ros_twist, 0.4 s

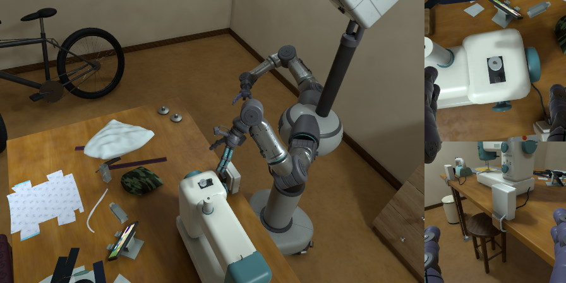R 298 -87 184, -20 98 -7, 98 20 3, 83, tips 0 -50 96, 8 49 97, -8 49 97. L 271 443 389, 41 40 -82, 54 -83 -13, 83, tips 0 49 96, 8 -49 97, -8 -49 97. Camera 123 1013 1060, 19 -67 -72, -95 -32 5

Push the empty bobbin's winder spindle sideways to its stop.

right_twist: {linear: {x: 0.000, y: 0.000, z: 0.000}, angular: {x: 0.00, y: 0.00, z: 0.00}}
right_gripper: {position: 0.083}
right_thumb: {thumb_x: 0.000, thumb_y: 0.000, thumb_z: 0.000}
right_index: {index_x: 0.000, index_y: 0.000, index_z: 0.000}
right_middle: {middle_x: 0.000, middle_y: 0.000, middle_z: 0.000}
left_twist: {linear: {x: -0.007, y: -0.007, z: 0.009}, angular: {x: -0.01, y: 0.01, z: 0.00}}
left_gripper: {position: 0.083}
left_thumb: {thumb_x: 0.000, thumb_y: 0.000, thumb_z: 0.000}
left_index: {index_x: 0.000, index_y: 0.000, index_z: 0.000}
left_middle: {middle_x: 0.000, middle_y: 0.000, middle_z: 0.000}
